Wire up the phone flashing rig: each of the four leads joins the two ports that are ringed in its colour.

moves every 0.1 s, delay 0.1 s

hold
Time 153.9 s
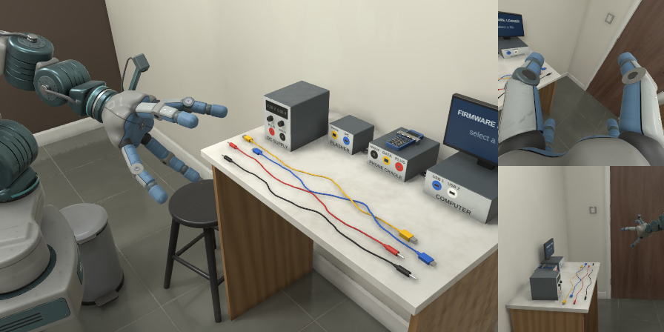C532 R470598417586535463451538422161t500407658i593500658m500593658r407500658e347552454

Ri503500499r497500499
Ri511500495r489500495
Ri518500490r482500490
Ri521500487r479500487
hold
Ri513500491r487500491
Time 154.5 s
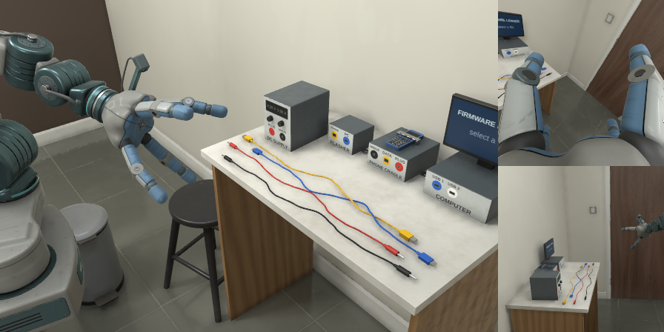C532 R470598417586535463451538422161t500407658i614500646m500593658r386500646e347552454

Ri508500494r492500494
Ri507500494r493500494
Rt500501500i503500497m500499500r498500498
Rt500512501i505500495m500497500r510500508
Rt500533506m500476507r520500514
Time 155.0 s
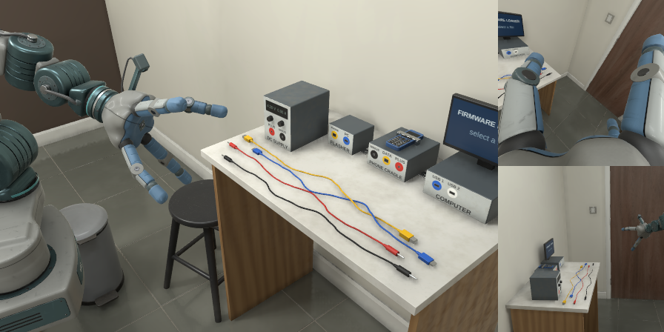C532 R470598417586535463451538422161t500410658i623500639m500592658r379500641e347552454

Rt500544505m500476506r521500514
Rt500543500m500475505r516500509
Rt500540495m500475503r512500506
Rt500528495m500475501r509500504
Rm500475500
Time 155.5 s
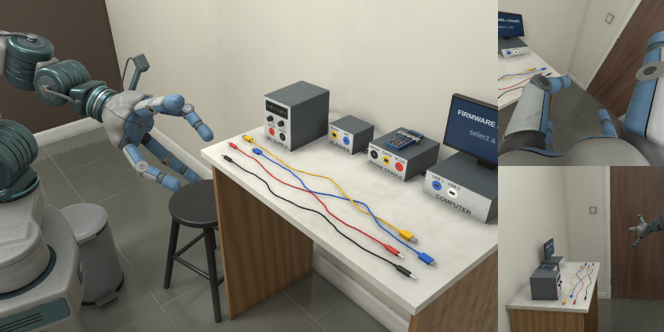C532 R470598417586535463451538422066t500471659i626500636m500557665r403500656e347552454

Rm500476497
Rm500479496
Rm500483496
Rm500487495
Rm500491496
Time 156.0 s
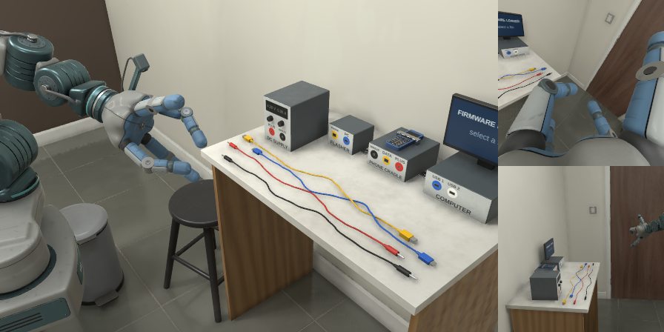C532 R470598417586535463451538422030t500478658i626500636m500527661r406500657e347552454

Rm500495497
R500499500
R500494500e500494500
R500486500e500486500
R500480500e500480500
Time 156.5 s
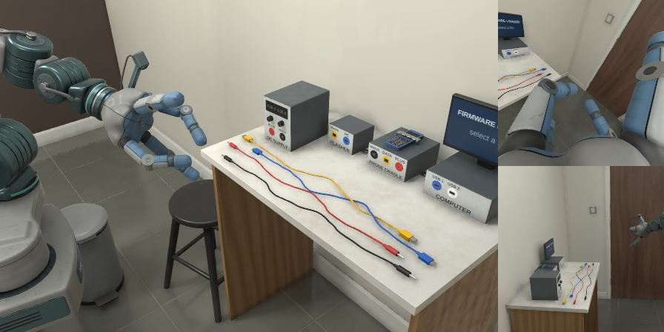C532 R470595417586535463451538422025t500478658i626500636m500522658r406500657e347550454

R500479500e500478500
R500482500e501480500
R500490500e501488500
hold
hold
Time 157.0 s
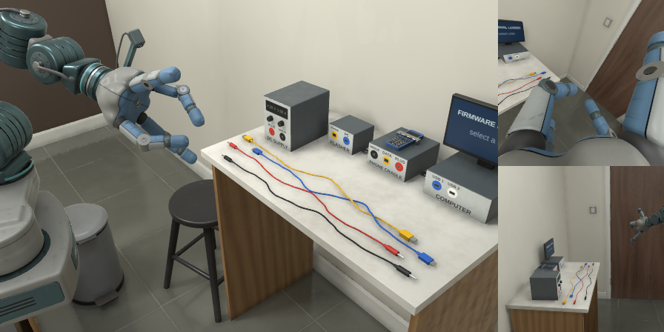C532 R470588417586535463451538422025t500478658i626500636m500522658r406500657e347542454

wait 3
R501500500
R501501501499499501500
R503501502498498502500
R504502504496497503500
R505504506494497504500e505501501
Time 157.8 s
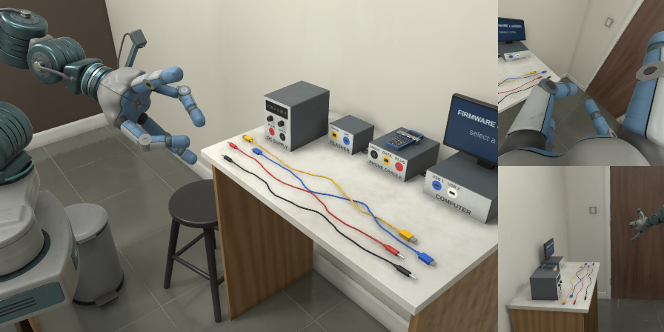C532 R471588418586536464452536420025t500478658i626500636m500522658r406500657e348542454

R507505509492495505500e506501502
R509505510491494507500e508501501
R510507511490493508500e510500501
R511508512489491509500e511500501
R512509514487490510500e512500500
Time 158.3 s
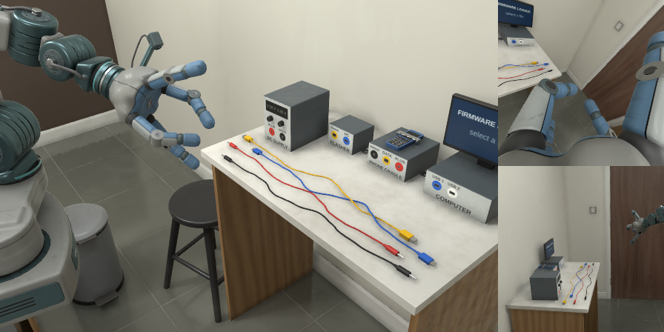C532 R475591423585541467457517411025t500478658i626500636m500522658r406500657e353542454

R512509515485488511500e513501499
R514510515484487511500e515501499
R515511515483486512500e517502497
R515512515482484512500e518501497
R515513515481482513500e519501496
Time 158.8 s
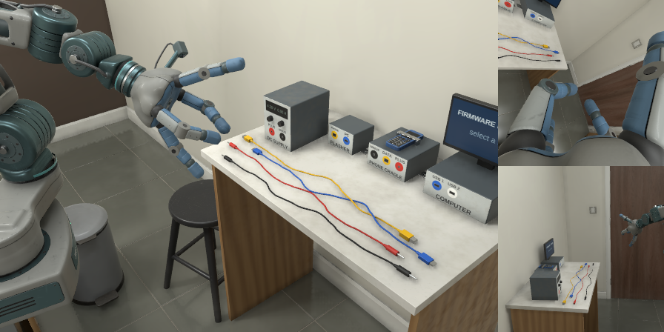C532 R482597431583549473479482404025t500478658i626500636m500522658r406500658e361543453

R515512515479481513500e520500494
R516512514478480513500e521500492
R515513513478478514500e521501490
R514514512477476514500e521501488
R513514510477475513500e522501485
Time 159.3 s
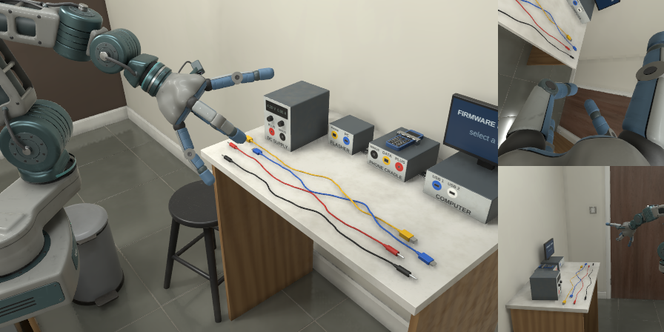C532 R490604438577560481522446419025t500478658i626500636m500522658r406500657e372543448

R512514508477473513500e522501483
R511514505476472513500e522501481
R509514503476470513500e522501479
R507514502476469513500e521501477
R505513500476468513500e520501475
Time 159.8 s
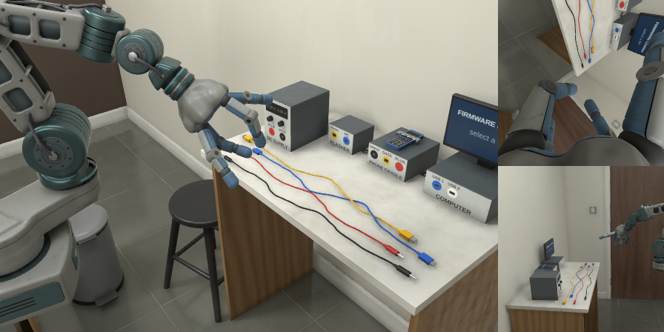C532 R495612442569572489567431471025t500478658i626500636m500522658r406500658e384543438

R503513498476467512500e520501473
R501512495477465511500e518501471
R501511493479465511500e518500469
R502509492480465510500e520500469
R504508492482465508500e520498469
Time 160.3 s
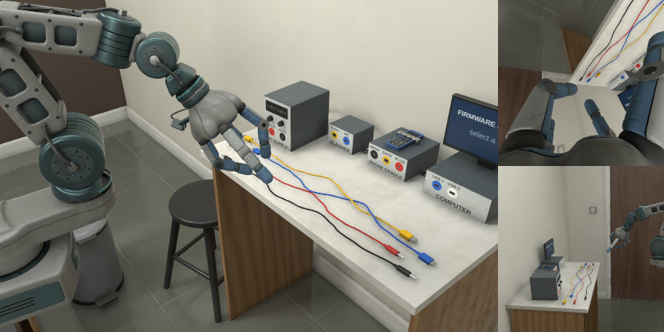C532 R496619440557582496575450543025t500478658i626500636m500522658r406500658e394543423

R506506492484466506500e520497468
R507505491486466504500e520497468
R506505492487467503500e519497469
R504504494488469502500e517496471
R501504498490470502500e515496473
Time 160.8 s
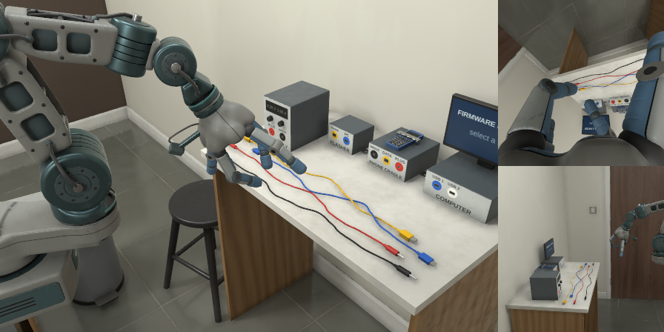C532 R499622436549587505536475590025t500478658i626500636m500522658r406500658e404542407

R498504502491473501500e513497476
R495505507492476501500e512497480
R492505513493478501500e511497484
R490506518494480501500e511498488
R488507520495483500500e510498492
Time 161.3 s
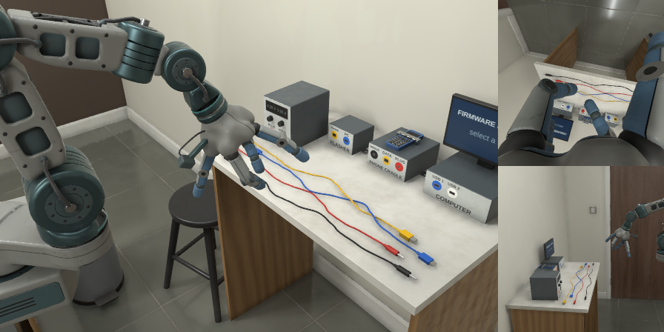C532 R496625439543589512491490599025t500478658i626500636m500522658r406500658e411540397

R486507522496485500500e510498495
R485506522496486500500e509498497
R485506520496487500500e508499499
R485505519496488500500e507500500
R485505518497489500500e505500501
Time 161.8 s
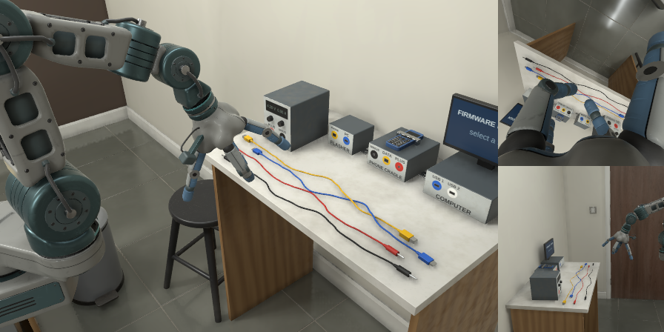C532 R489628450539591516465499594025t500478658i626500636m500522658r406500658e415539396

R485505516497490500500e504500501
R485505514497490499500e503500501
R486504512497491499500e502500501
R488504510498493500500e502500502
R489504509498494500500
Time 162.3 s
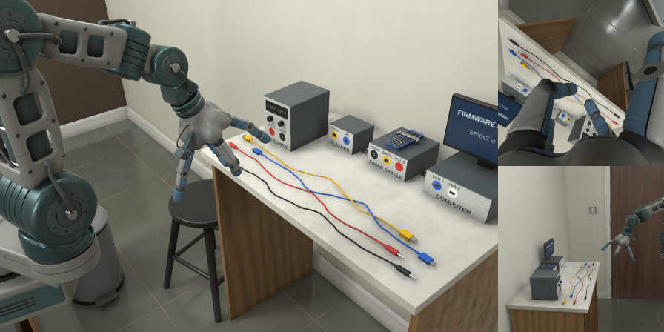C532 R481630458538591517449505586025t500478658i626500636m500522658r406500658e417539397

R491503508498494500500
R493502506499495500500
R494501504499497500500
R496500502
hold
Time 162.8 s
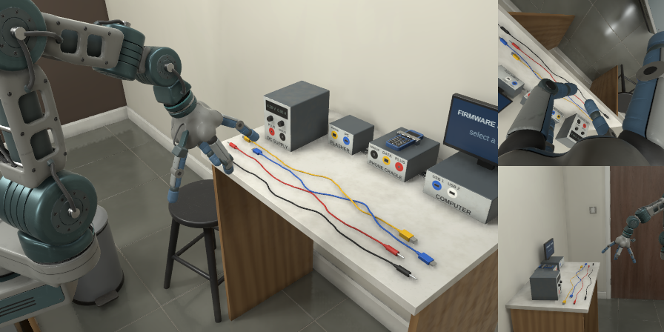C532 R477632461536591518443507582025t500478658i626500636m500522658r406500658e417539397

hold
R500500500
B502500504
B505500515
B510500530
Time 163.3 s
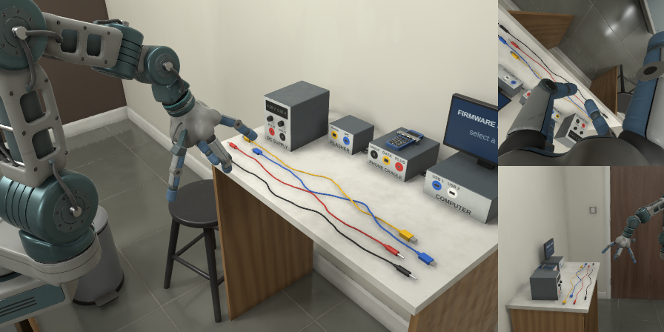C532 R476632464536591518441507581025t500478658i626500636m500522658r406500658e418539399

R500501501500499500500 B516501544
B520501555
B523501563
R500499501 B525502568
B527502572
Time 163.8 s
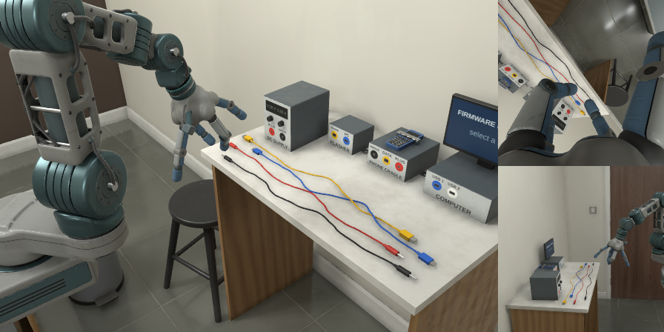C532 R471632493531591526425507566025t500478658i626500636m500522658r406500658e428539416

B526502570
B525502565
R499500499 B522501559
B519501550
B515501539
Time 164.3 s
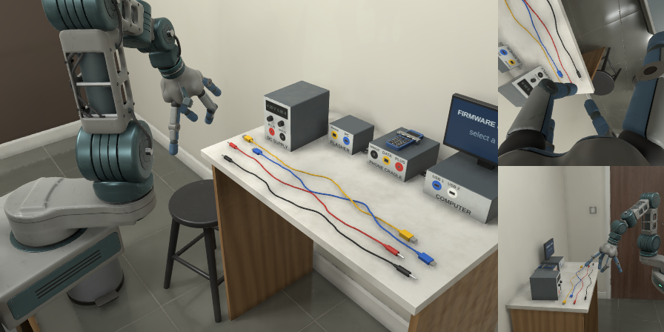C532 R458632523524591533411507546025t500478658i626500636m500522658r406500658e434539438

B510500526
B504500511
R501499498 B506500497
B517500482
B532499466
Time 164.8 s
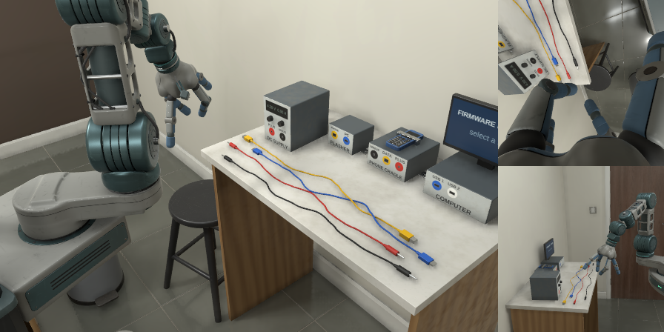C532 R458631529523591534410507543025t500478658i626500636m500522658r406500658e437539444

R503502502500501500500 B544498452
B552498445
B557497442
R501500500 B558497440
B554497443
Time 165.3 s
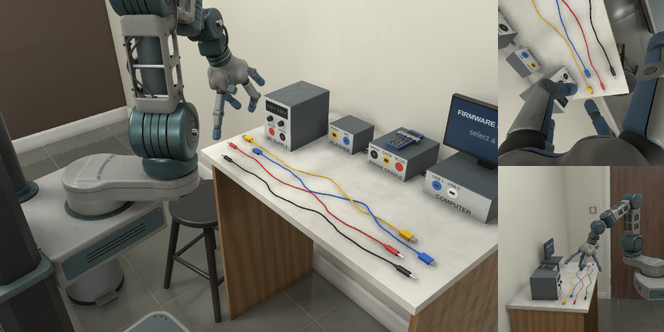C532 R497632534530591528421507561025t500478658i626500636m500522658r406500658e458539455

B547498452
B537498463
B524499477
R498499500 B509499492
R497499500
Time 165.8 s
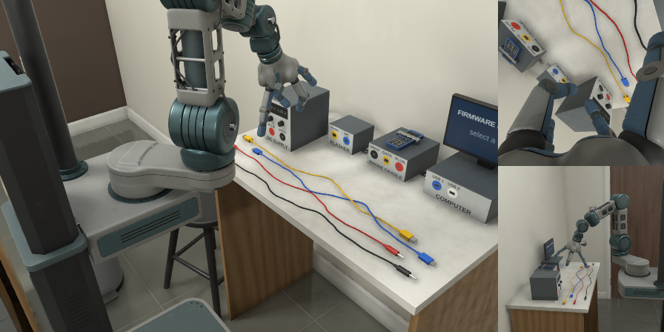C532 R521632533533591524429507571025t500478658i626500636m500522658r406500658e472539460

hold
hold
hold
hold
R490503495495495503500 B500500500
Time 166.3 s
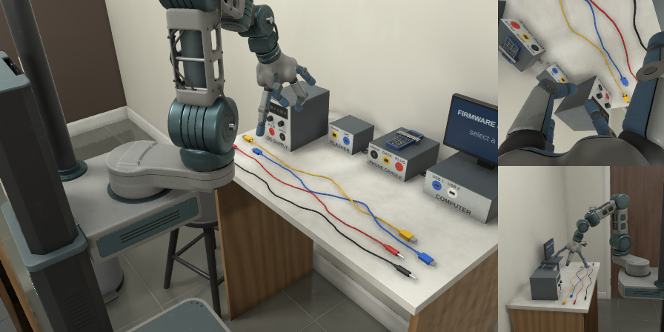C532 R519632533533591524429507570025t500478658i626500636m500522658r406500658e472539460

R480507489491490506500
R475508487489487508500
R475508487489487508500
R476509488489488508500
R475511490488488508500
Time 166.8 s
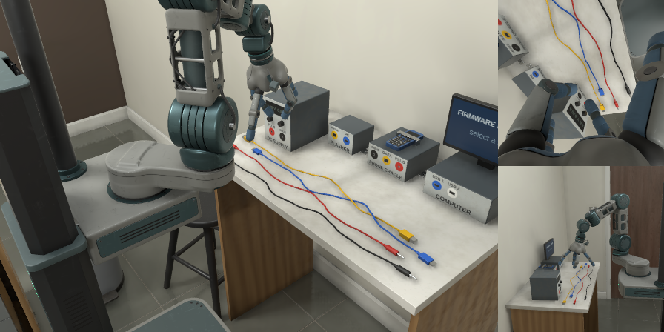C532 R507636527518598512415509552025t500478658i626500636m500522658r406500658e472539460

R476514493488487508500
R479517497488487508500
R486519503489488508500
R494518509489488508500
R504517515489487508500
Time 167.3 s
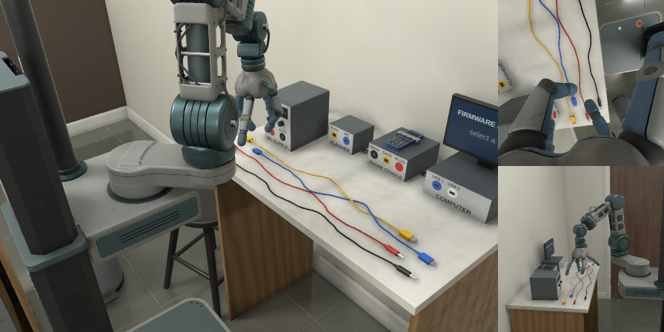C532 R498645526503600493405505530025t500478658i626500636m500522658r406500658e476540474

R511515519489488508500
R509509514493493505500
R504503505
hold
R500500499
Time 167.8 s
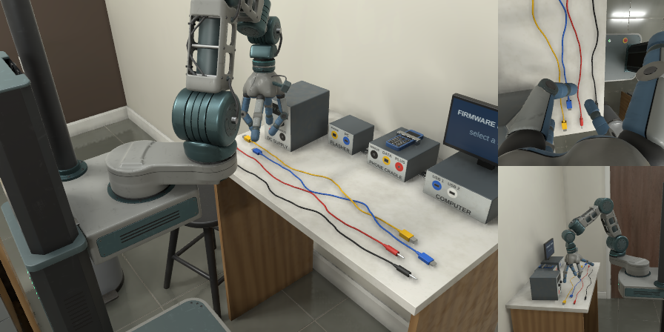C532 R501649531497598483402500519025t500478658i626500636m500522658r406500658e481544487

hold
R498511499
R493531496
R491543496
R494540498
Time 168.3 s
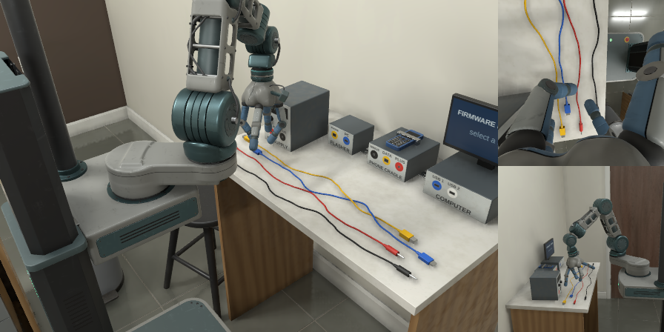C532 R498660530497598483402500519025t500478658i626500636m500522658r406500658e482546492

R497530499
R499522499
R497514497
R492506493
R488501490
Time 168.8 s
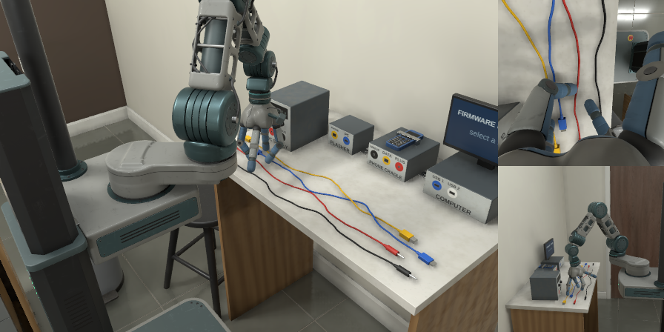C532 R496670529497599483402500519025t500478658i626500636m500522658r405500657e483549498

R486500489
R489489493
R494469498
R498464504501496500500
R500477507503489501500
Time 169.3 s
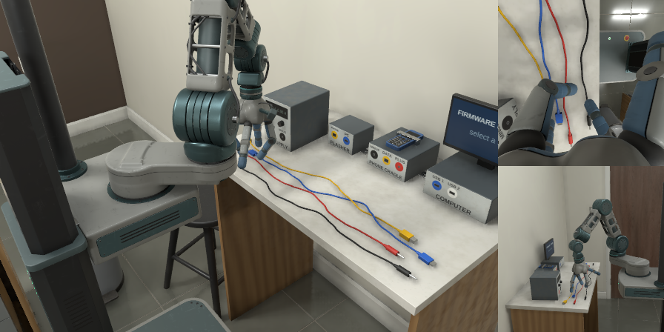C532 R492661526498599484401500517025t500478658i626500636m500522658r406500657e479544489

R501490511504484502500
R501495512504483501500
R500495513504482501500
R500496514504482501500
R501496514505483501500
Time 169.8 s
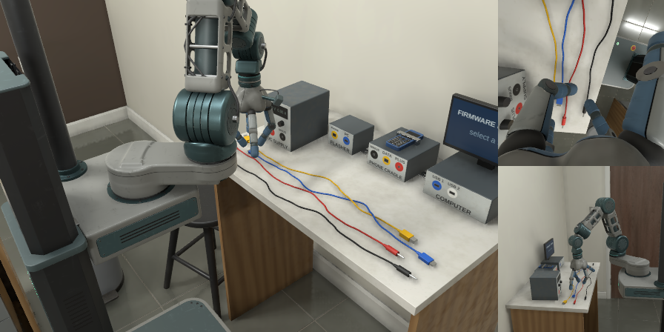C532 R492657533499600491401498486025t500478658i626500636m500522658r406500657e478543487

R501496513505483501500
R500496513505483501500
R500496513505483501500
R501496513505483501500
R501496513505483502500
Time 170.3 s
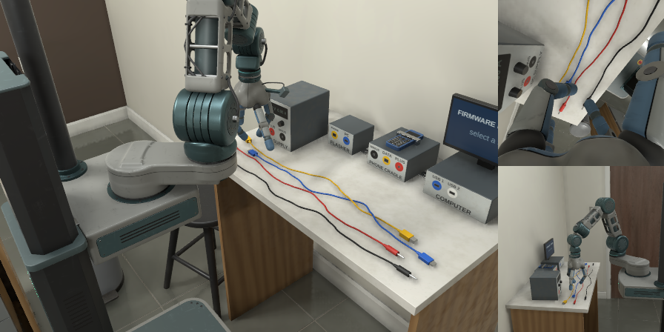C532 R492655540499600499410499456025t500478658i626500636m500522658r406500657e478543487

R501496513504483502500
R501496513504483501500
R500497510504487501500
R500498505502494500500
R501499501501498500500
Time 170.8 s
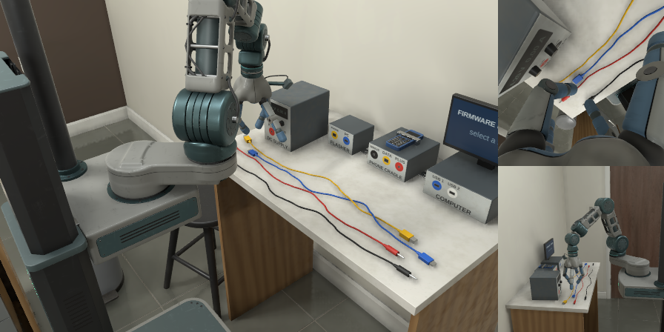C532 R493653545496600505424500435025t500478658i626500636m500522658r406500657e479544488

hold
hold
Rr500500498
Rr508500502
Rr524500507
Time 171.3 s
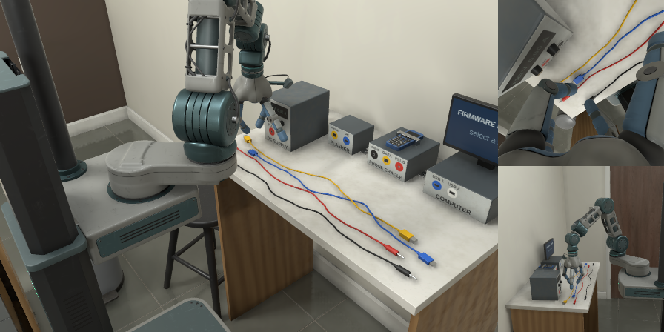C532 R493653546496600505424500435025t500478658i626500636m500522658r408500657e479544487

Rr524500506
Rr525500505
Rr525500502
Rr525500501
Rr525500499
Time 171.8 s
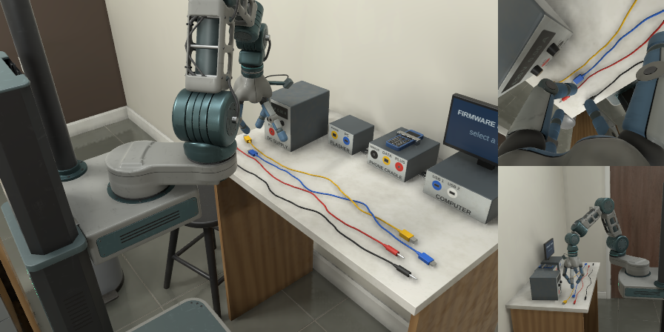C532 R493653545496600505424500435025t500478658i626500636m500522658r444500664e479544487

Rr519500498
Rr513500497
Rr509500497
Rr508500496
Rr507500496
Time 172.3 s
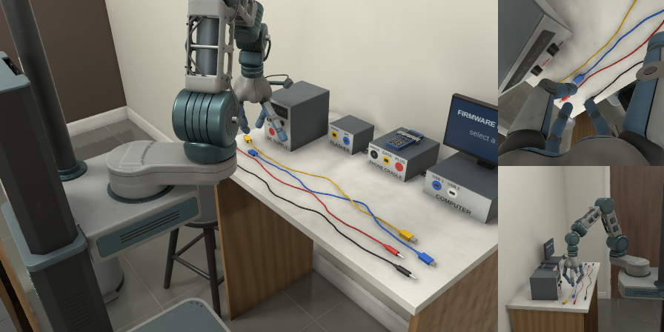C532 R493653545496600505424500435025t500478658i626500636m500522658r466500661e479544487

Rr506500497
hold
hold
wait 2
R501500502500505500500
R502500504499509500500
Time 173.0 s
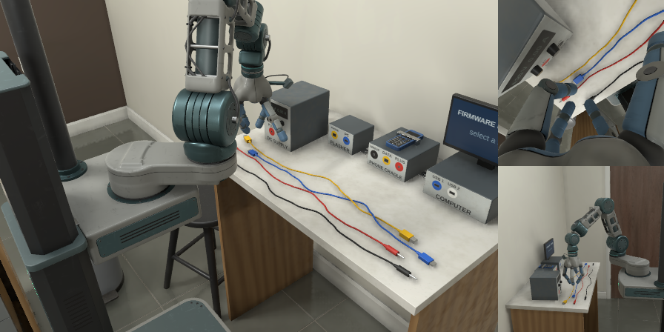C532 R493653546496600505424500435025t500478658i626500636m500522658r471500658e479544487

R502500503499508500500
R501500501500503500500
hold
hold
hold
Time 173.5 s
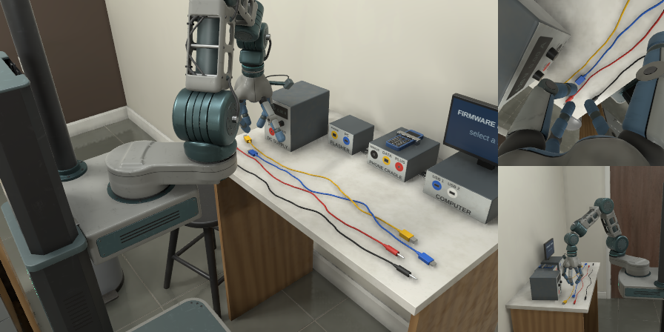C532 R493653547496600505419500442025t500478658i626500636m500522658r471500658e479544488

R499518500503500502500e506508505
R499535500505500504500
R500539500505500504500
R500532500504500503500
R499525499
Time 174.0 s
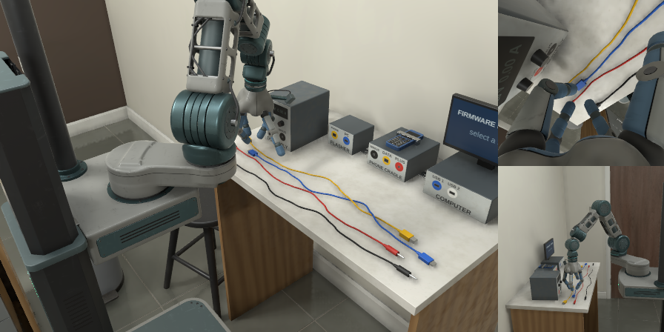C532 R493666547492599511419500442025t500478658i626500636m500522658r471500658e484549494

R499518499
R497512498501500500500
R494507496
R493504495
R494502496
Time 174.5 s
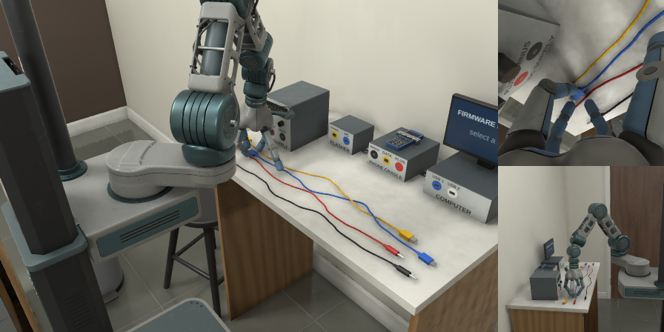C532 R491673546491599512419500442025t500478658i626500636m500522658r471500658e485551496

R496501497t500500499
R498500498499500500500
R501498500496500497500t500500499
R504497502493500495500
R503497502494500496500
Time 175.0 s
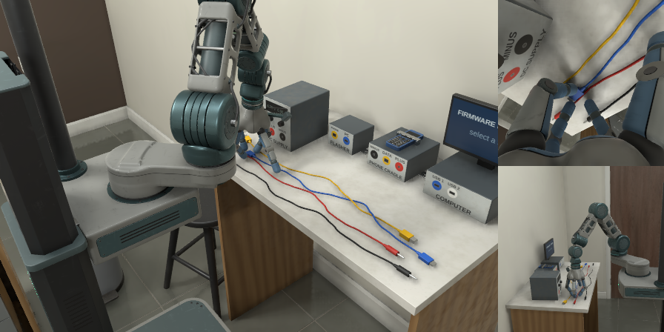C532 R491673545494599509419500442025t500478657i626500636m500522658r471500658e483550498

R501499500t500500501
hold
hold
hold
R502501501500497500500
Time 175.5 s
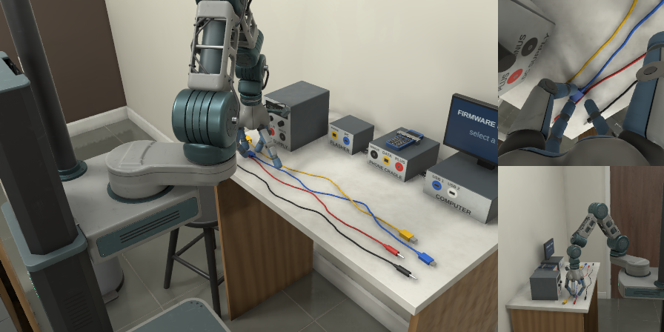C532 R491673545496600505419500442025t500478658i626500636m500522658r471500658e482550499

R503503501500495500500
R502504502
R500504501
R500504500r501500499
hold
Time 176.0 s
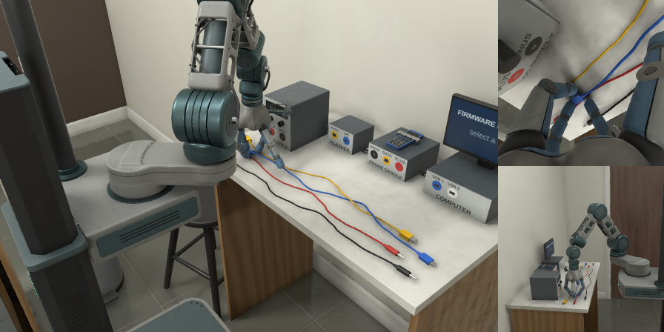C532 R491674546496600505422500438025t500478658i626500636m500522658r472500657e483551500

hold
Rr500500501
Rr499500501
Rt500508500m500492500r499500502
Rr499500502
hold
Rt500504499m500495499r499500502
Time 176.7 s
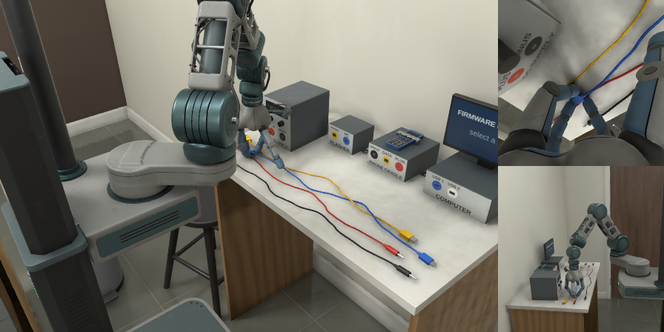C532 R491674546495600506422500438014t500484658i626500636m500517658r472500658e483551500

Rt500506498m500493498
Rt500508497m500490497r498500501
Rt500509496m500488496
Rt500510495m500486494r498500500
Rt500511494m500484493r498500499
Rt500512493m500482490
hold
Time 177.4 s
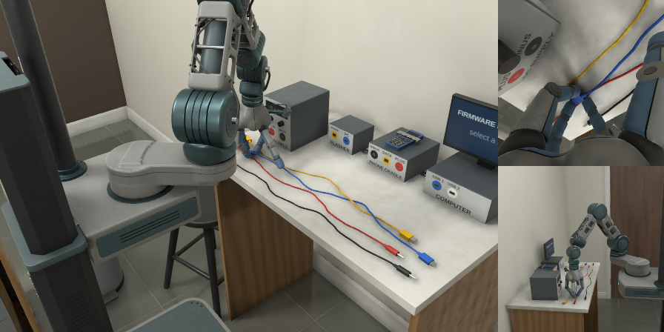C532 R492674546495600506422500438012t500485658i626500636m500516659r471500657e483551500

Rt500501500m500497498r501500501
R501502499500500499500t500503499m500496497
Rt500504499m500494496r502500502
Rt500506497m500492494r502500502
Rt500508496m500489493
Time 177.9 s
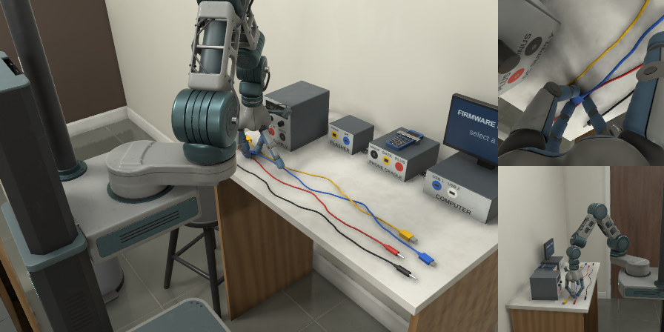C532 R492674546496600506422500438013t500485658i626500636m500516658r472500658e483551500

Rt500509495m500487493
hold
R501502499t500510495i497500503m500486493r445500502
R500497499500503499500t500524485i495500505m500467477r410500485
R500490499501506498500t500533475i494500506m500454459r423500487
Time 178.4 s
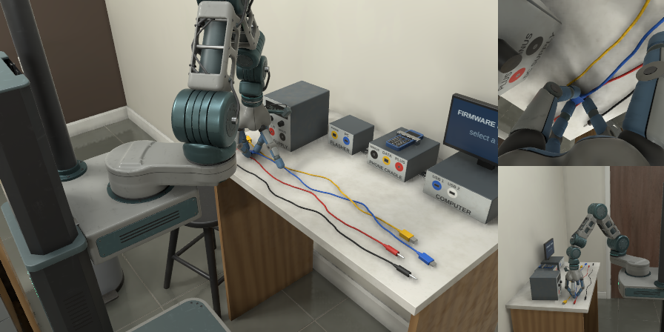C532 R492674545496600506421500438012t500486657i625500637m500516657r450500664e483551499

R500480498503511496500t500529480i493500506m500458466r463500488
R501476496505514495500t500522486i493500506m500464474r499500499
R504476491506516495500t500518489i493500505m500469479
R506480486506517495500t500522486i493500505m500464473r508500504
R510487480506517495500t500526483i493500505m500459468
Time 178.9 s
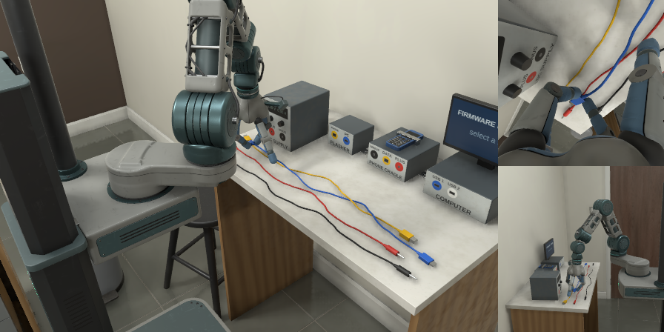C532 R493663543506599514410511458010t500487656i616500645m500516657r399500654e477544486

R513493475506517495500t500529479i493500505m500455461
R515496471506517495500t500532476i493500505m500452456e494497469
R516498470506517495500t500534473i493500504m500451453e492500469
R516499470506517495500i494500503e490503470
R516500468506518494500t500532476i495500503m500453458r502500501e489501475
